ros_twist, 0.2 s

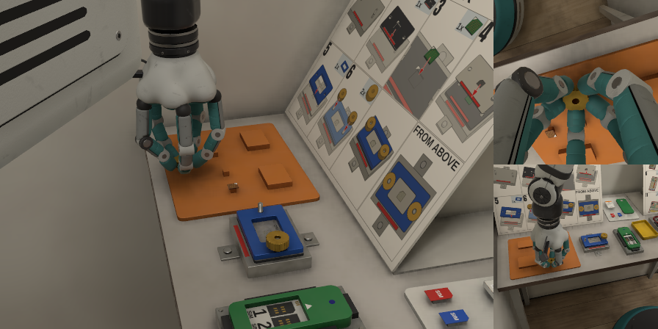R 578 101 37, 0 0 -100, 80 -61 0, 19, tips 0 -17 146, 16 -6 147, 10 14 147, -10 15 146, -17 -6 146. Camera -45 -233 427, 81 31 -50, 36 -93 -1

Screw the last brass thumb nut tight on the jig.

twist: {linear: {x: -0.004, y: -0.009, z: 0.087}, angular: {x: 0.00, y: 0.00, z: 0.79}}
gripper: {position: 0.004}
thumb: {thumb_x: 0.000, thumb_y: 0.000, thumb_z: 0.000}
index: {index_x: 0.000, index_y: 0.000, index_z: 0.000}
middle: {middle_x: 0.000, middle_y: 0.000, middle_z: 0.000}
ring: {ring_x: 0.000, ring_y: 0.000, ring_z: 0.000}
little: {little_x: 0.000, little_y: 0.000, little_z: 0.000}
